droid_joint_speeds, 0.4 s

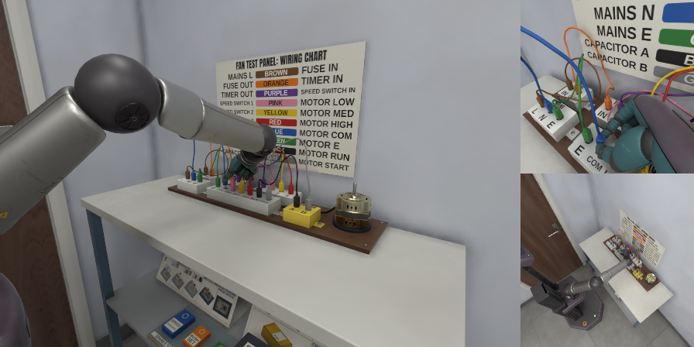R joints 40 54 47 66 20 54 -29, 676 21 80, -21 63 -74, 94 34 3, 1, tips 15 35 124, 16 58 126, 6 45 63, -10 43 56, -22 42 51. Torso joints 536. Base. Camera 107 -543 302, 77 59 -25, 60 -80 0

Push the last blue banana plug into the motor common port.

[0.00, 0.01, 0.00, 0.01, 0.00, -0.01, -0.01, 1.00, 0.002, 0.022, -0.010, 0.005, -0.020, -0.012, 0.000, 0.000, 0.002, 0.000, 0.000, 0.000, 0.000, 0.000, 0.000, 0.000, 0.000, 0.000, 0.000]
